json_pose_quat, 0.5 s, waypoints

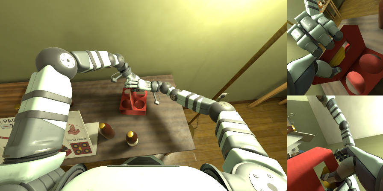R 503 75 216, 12 91 -40, -22 41 88, 62, tips 12 2 105, 17 77 105, 4 77 105, -11 77 102. L 552 65 154, 0 16 -99, 15 98 15, 0, tips 13 -36 103, 17 -48 104, 3 -47 102, -11 -46 101. Base. Head 0 57. Camera 126 0 735, 54 0 -84, 0 -100 0
{"right": {"position": [0.503, 0.075, 0.216], "rotation": [0.110, -0.061, 0.834, 0.538], "gripper": 0.062, "thumb": [0.012, 0.002, 0.105], "index": [0.017, 0.077, 0.105], "middle": [0.004, 0.077, 0.105], "ring": [-0.011, 0.077, 0.102]}, "left": {"position": [0.552, 0.065, 0.154], "rotation": [0.008, -0.077, -0.994, -0.078], "gripper": 0.000, "thumb": [0.013, -0.036, 0.103], "index": [0.017, -0.048, 0.104], "middle": [0.003, -0.047, 0.102], "ring": [-0.011, -0.046, 0.101]}, "base": [0.000, 0.000, 0.000], "head": [-0.001, 0.999]}

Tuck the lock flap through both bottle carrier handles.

{"right": {"position": [0.502, 0.052, 0.219], "rotation": [0.109, -0.055, 0.834, 0.538], "gripper": 0.081, "thumb": [0.013, -0.010, 0.104], "index": [0.017, 0.087, 0.105], "middle": [0.004, 0.088, 0.105], "ring": [-0.011, 0.088, 0.102]}, "left": {"position": [0.552, 0.064, 0.154], "rotation": [0.008, -0.077, -0.994, -0.080], "gripper": 0.003, "thumb": [0.013, -0.033, 0.103], "index": [0.017, -0.051, 0.104], "middle": [0.003, -0.049, 0.102], "ring": [-0.011, -0.049, 0.101]}, "head": [-0.018, 0.983]}
